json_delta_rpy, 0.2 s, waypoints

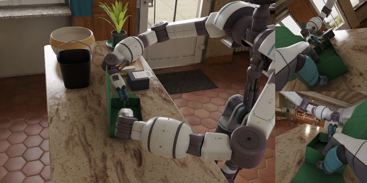R 597 -180 37, -26 39 -88, 24 91 33, 0, tips 23 49 152, 25 66 155, 9 56 79. L 664 39 48, -4 -36 -93, 17 92 -36, 25, tips 22 -28 153, 22 -93 154, 9 -54 80. Base. Camera 948 1041 938, -27 -79 -55, -95 30 3

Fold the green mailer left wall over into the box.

{"right": {"position": {"x": 0.2, "y": -0.5, "z": -3.2}, "rotation": {"roll": 0.5, "pitch": 0.3, "yaw": 0.2}, "thumb": {"thumb_x": 2.4, "thumb_y": 26.8, "thumb_z": -11.6}, "index": {"index_x": 6.0, "index_y": -29.7, "index_z": -14.4}, "middle": {"middle_x": 0.0, "middle_y": 0.2, "middle_z": 0.2}}, "left": {"position": {"x": -2.4, "y": -5.5, "z": -19.6}, "rotation": {"roll": 2.4, "pitch": 0.7, "yaw": 0.0}, "thumb": {"thumb_x": 0.1, "thumb_y": -0.9, "thumb_z": -0.2}, "index": {"index_x": 0.1, "index_y": -0.6, "index_z": 0.0}, "middle": {"middle_x": 0.0, "middle_y": -1.1, "middle_z": 4.9}}, "base": {"forward": -0.1, "left": -0.1, "turn_left": 0.0}}
